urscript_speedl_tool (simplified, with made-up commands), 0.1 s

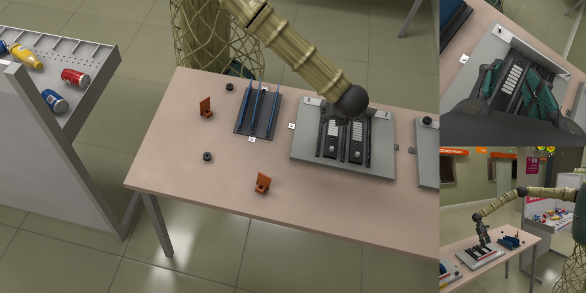R 374 888 726, 13 85 51, 99 -13 -4, 51. Base. Camera 990, 0 83 56, 100 -1 0

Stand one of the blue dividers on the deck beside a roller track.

speedl(in_tool([0.079, -0.058, -0.009, 0.31, -0.55, -1.33]), a=5)
rq_move(210)
set_base([0.000, 0.000, 0.00])
